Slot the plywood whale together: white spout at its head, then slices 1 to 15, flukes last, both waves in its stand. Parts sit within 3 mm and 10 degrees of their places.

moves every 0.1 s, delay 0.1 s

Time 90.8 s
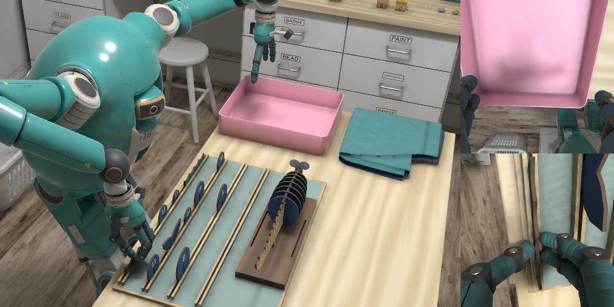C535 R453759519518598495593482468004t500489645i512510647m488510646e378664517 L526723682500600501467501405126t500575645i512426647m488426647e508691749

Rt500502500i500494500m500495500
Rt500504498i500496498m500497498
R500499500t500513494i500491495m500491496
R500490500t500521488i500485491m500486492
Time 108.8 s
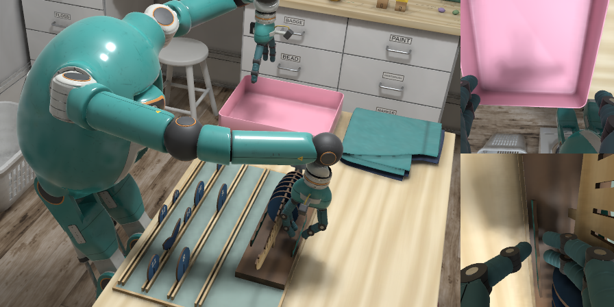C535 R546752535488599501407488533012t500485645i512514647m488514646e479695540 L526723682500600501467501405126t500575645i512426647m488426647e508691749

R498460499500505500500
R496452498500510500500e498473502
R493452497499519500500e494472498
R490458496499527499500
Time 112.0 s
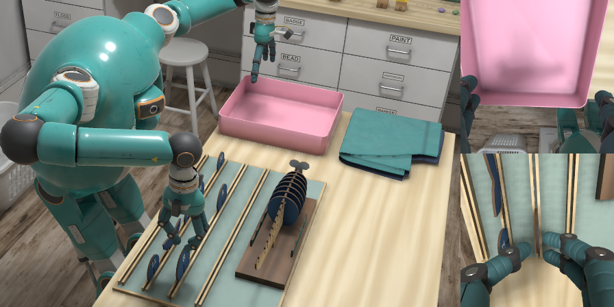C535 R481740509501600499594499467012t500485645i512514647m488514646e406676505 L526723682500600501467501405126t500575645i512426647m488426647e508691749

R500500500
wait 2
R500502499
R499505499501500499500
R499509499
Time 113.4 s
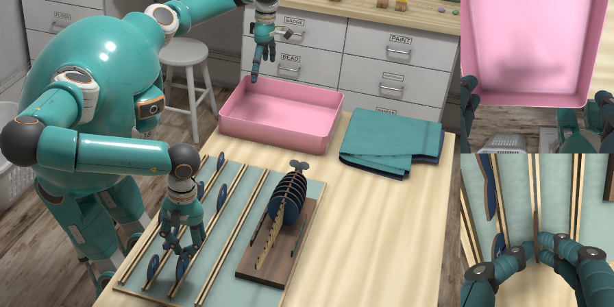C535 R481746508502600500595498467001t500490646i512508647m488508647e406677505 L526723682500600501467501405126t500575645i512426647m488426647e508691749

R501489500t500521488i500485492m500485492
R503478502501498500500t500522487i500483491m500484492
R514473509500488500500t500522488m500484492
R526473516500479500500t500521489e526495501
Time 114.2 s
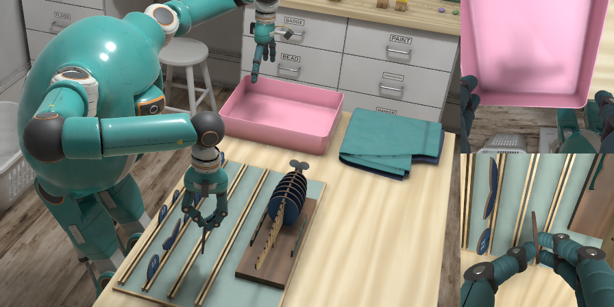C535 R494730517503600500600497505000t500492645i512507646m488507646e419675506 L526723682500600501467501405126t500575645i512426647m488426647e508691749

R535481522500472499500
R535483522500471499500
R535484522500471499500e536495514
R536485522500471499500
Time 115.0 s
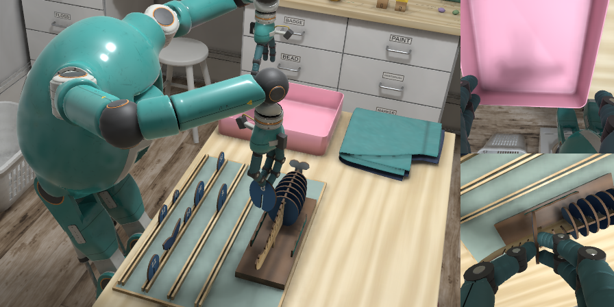C535 R525715536504600502559496580000t500492645i512507646m488507646e452673518 L526723682500600501467501405126t500575645i512426647m488426647e509691749

R522503514500481499500
R514508509500489499500
R505506503500495499500
R501502500
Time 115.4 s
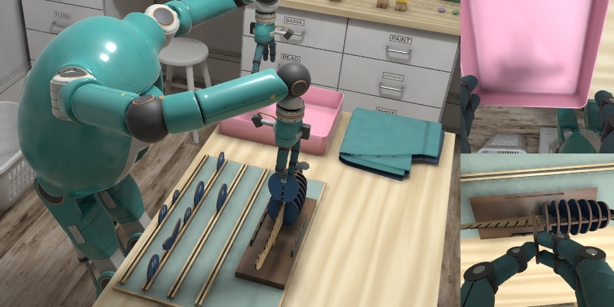C535 R535716543504600504534495594000t500492645i512507646m488507646e462675525 L526723682500600501467501405126t500575645i512426647m488426647e509691749

hold
hold
R499501501502501501500
R499502501504502501500
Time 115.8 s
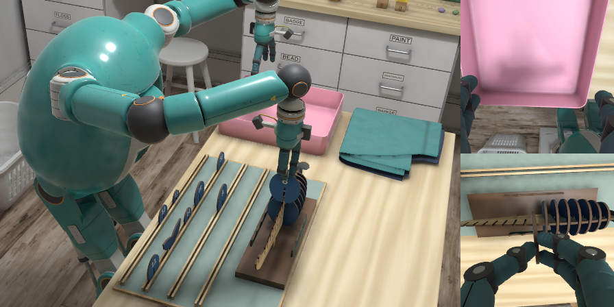C535 R536716543504600504532495595000t500492645i512507646m488507646e462675525 L526723682500600501467501405126t500575645i512426647m488426647e509691749

R499503500e499499499
R499504500502501500500
R499509500
R500516500
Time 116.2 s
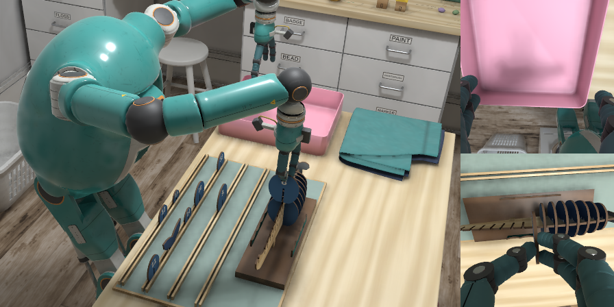C535 R535718543504600508534491594000t500492645i512507646m488507646e462675524 L526723682500600501467501405126t500575645i512426647m488426647e508691749

R500517500
R500518500
R500519499
R500520499
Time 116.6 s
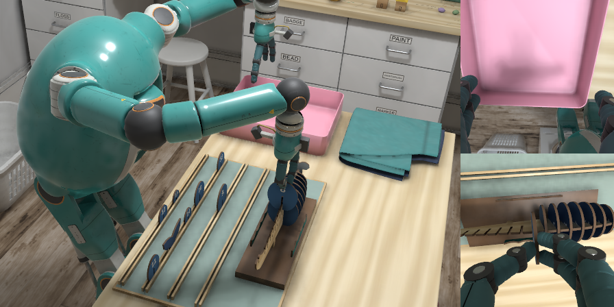C535 R535724544504600508534491594000t500492645i512507646m488507646e461678523 L526723682500600501467501405126t500575645i512426647m488426647e508691749

R499520500
R500519500
R500515500
R500511500
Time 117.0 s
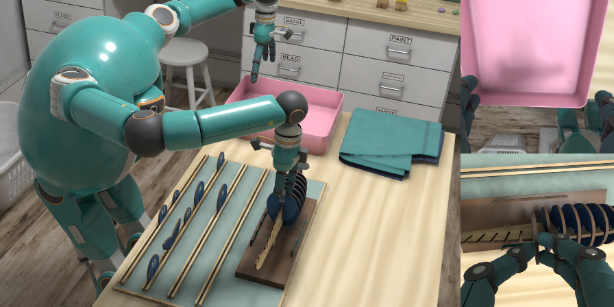C535 R535731543504600508534491594000t500492645i512507646m488507646e461682522 L526723682500600501467501405126t500575645i512426647m488426647e508691749

R499507500
hold
hold
Rt500515492i500487493m500487494
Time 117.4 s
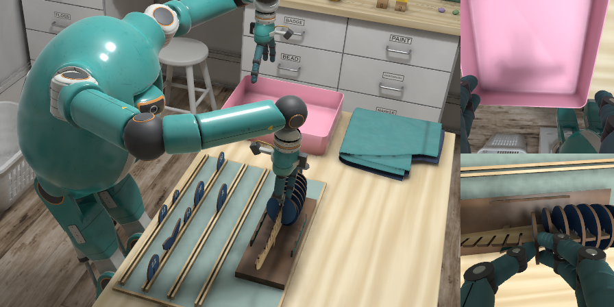C535 R535733543504600508534491594000t500492645i512507646m488507646e461683521 L526723682500600501467501405126t500575645i512426647m488426647e508691749

R500502500t500505498i500495498m500496498
R500501500t500499500i500501500m500501500
R500500500t500498500i500502500m500502500
R500496500t500497500i500503500m500503500
R500491500t500496500i500504500m500504500
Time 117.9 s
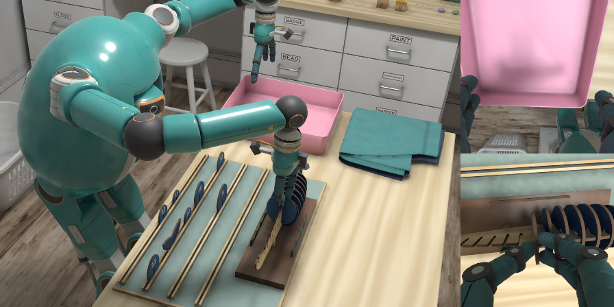C535 R535733543504600508534491594002t500490645i512509647m488509646e461683521 L526723682500600501467501405126t500575645i512426647m488426647e508691749

R499488500e500491502
R498489498i500504500m500503500
R493494495t500499500m500502500
R488501492t500499500
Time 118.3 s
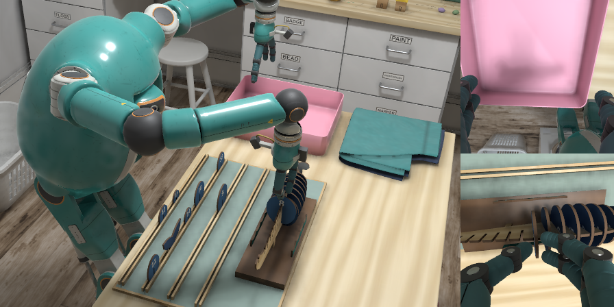C535 R535729543504600508534491594009t500486645i512512647m488513646e461680522 L526723682500600501467501405126t500575645i512426647m488426647e508691749

R491507494
R497513498m500501500
R500515500
R499517500m500502501
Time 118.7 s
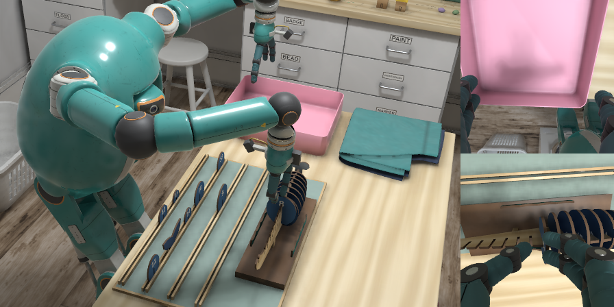C535 R532731541504600508534491594011t500485645i512514647m488513645e457681519 L526723682500600501467501405126t500575645i512426647m488426647e508691749

R499514499m500503502
R499511499
Rm500503503
Rm500504503
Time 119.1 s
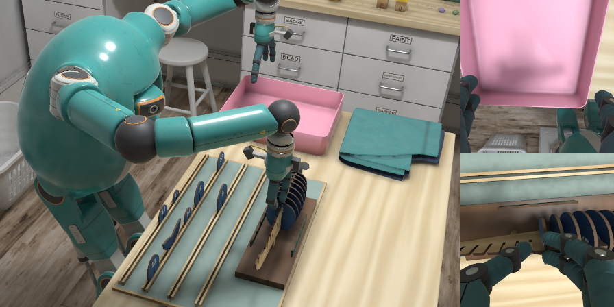C535 R532735541504600508534491594011t500485645i512514647m488513645e457683518 L526723682500600501467501405126t500575645i512426647m488426647e508691749

hold
Rm500505503
R499505500
R497499501499502502500m500506503
R495493504499507502500
R489492511499517501500m500505502
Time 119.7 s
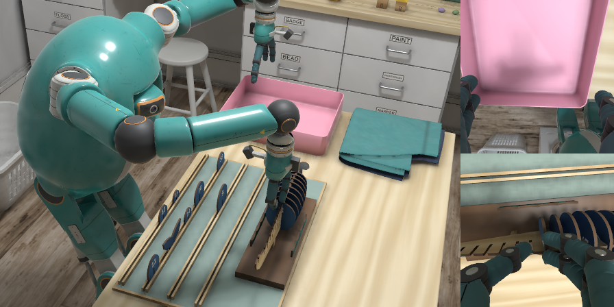C535 R531734541504600508535491593012t500485645i512514647m488514647e457683518 L526723682500600501467501405126t500575645i512426647m488426647e508691749

R483494517498526501500m500499500e489490495
R479498519498530502500m500497498e489491495
R478501520499533502500e490491496
R479503520499533501500m500498499
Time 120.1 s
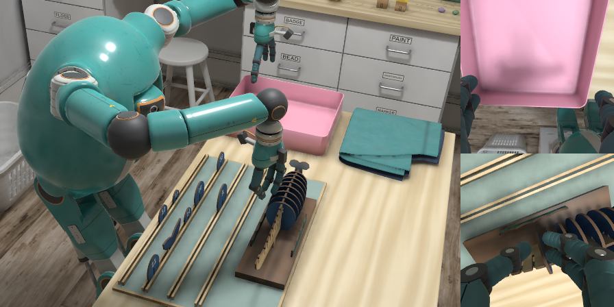C535 R525732548504600505565494576013t500485645i512514647m488516648e453679517 L526723682500600501467501405126t500575645i512426647m488426647e508691749

R479505520499533502500
R479506520500534502500
R479506520500533502500
R479508520500533502500
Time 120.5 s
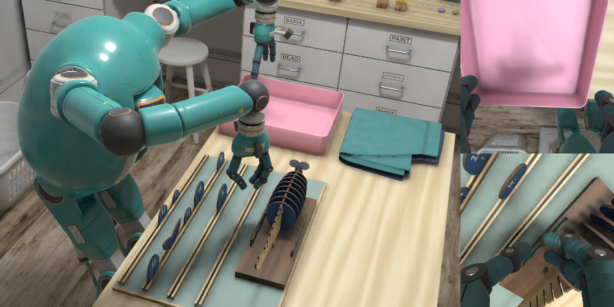C535 R515734557504600502594495535012t500485645i512514647m488515647e450677515 L526723682500600501467501405126t500575645i512426647m488426647e508691749

R480508520500533501500
R480509519500531501500e499495501
R482510516500527502500
R488510511500519501500
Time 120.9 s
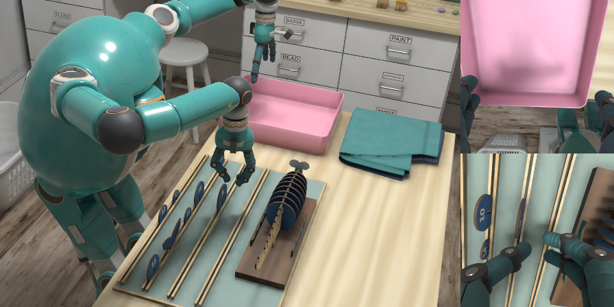C535 R506738566503600501599497487012t500485645i512514647m488515647e449676515 L526723682500600501467501405126t500575645i512426647m488426647e508691749

R493509507500512501500
R497506503
R499502501501502500500
hold
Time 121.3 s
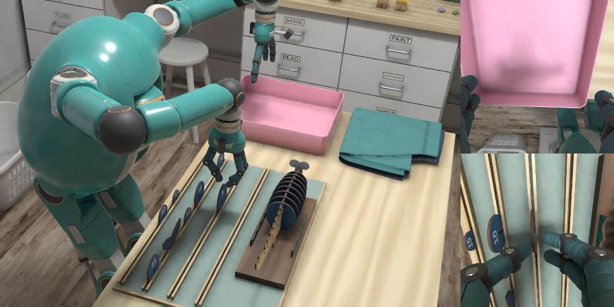C535 R502741569502600500595499467012t500485645i512514647m488515647e450676515 L526723682500600501467501405126t500575645i512426647m488426647e509691749

R500500500500500500500
hold
R498502500500499500500
R496504501
R496510501
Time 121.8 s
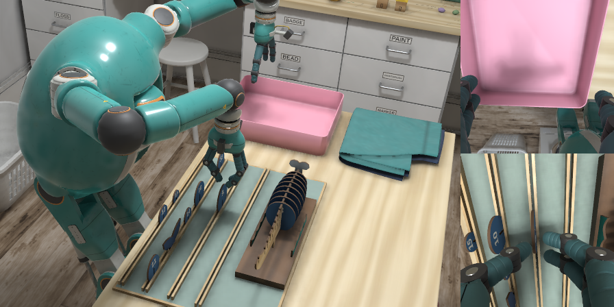C535 R502742569502600501594499467012t500485645i512514647m488515647e450676515 L526723682500600501467501405126t500575645i512426647m488426647e509691749

R498515500t500503501i500496500m500496500
R500513500501500500500t500504501i500495500m500495500
R501507500t500504500i500495500m500495500
Rt500506500i500495500m500494500
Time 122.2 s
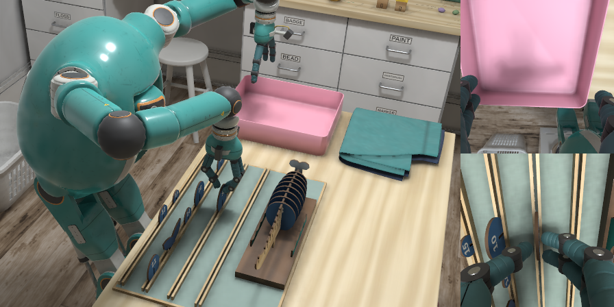C535 R501747569502600502595499468008t500487646i512512647m488512647e450678515 L526723682500600501467501405126t500575645i512426647m488426647e509691749

Rt500506500i500495500m500495500
Rt500501500i500497500m500497500
Rt500508496i500493497m500493497
R500499500t500517490i500487493m500487493
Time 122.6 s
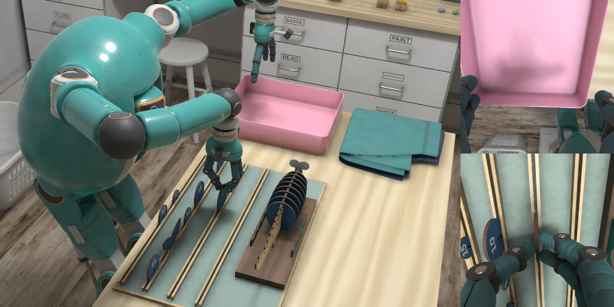C535 R501747569502600502595499468001t500490647i512508647m488509648e450679515 L526723682500600501467501405126t500575645i512426647m488426647e509691749

R500491500t500523486i500483490m500483490
R501480499500498500500i500484491
R506471494500491499500i500483492m500482492
R512467489500483499500t500521488
